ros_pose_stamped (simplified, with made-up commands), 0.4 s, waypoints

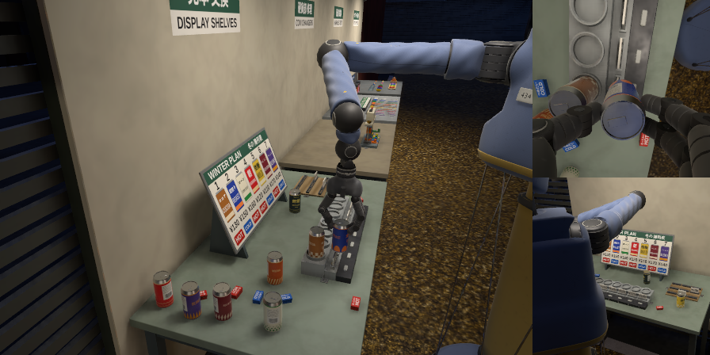R 686 -195 185, 2 0 -100, -79 61 -2, 42, tips 0 -33 176, 15 32 178, -15 32 178. Base. Camera 1285 725 797, -32 -87 -38, -94 35 -1
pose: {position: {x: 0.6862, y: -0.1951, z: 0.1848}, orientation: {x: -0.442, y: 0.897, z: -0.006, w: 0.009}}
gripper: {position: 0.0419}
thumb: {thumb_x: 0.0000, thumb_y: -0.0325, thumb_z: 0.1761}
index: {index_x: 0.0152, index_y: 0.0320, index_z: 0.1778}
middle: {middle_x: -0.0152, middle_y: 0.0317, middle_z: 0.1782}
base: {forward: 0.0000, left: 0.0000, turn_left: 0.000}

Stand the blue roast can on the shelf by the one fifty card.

pose: {position: {x: 0.6942, y: -0.2913, z: 0.1794}, orientation: {x: -0.424, y: 0.906, z: -0.003, w: 0.002}}
gripper: {position: 0.0269}
thumb: {thumb_x: 0.0000, thumb_y: -0.0239, thumb_z: 0.1735}
index: {index_x: 0.0152, index_y: 0.0246, index_z: 0.1768}
middle: {middle_x: -0.0152, middle_y: 0.0245, middle_z: 0.1767}
base: {forward: 0.0000, left: 0.0001, turn_left: 0.001}
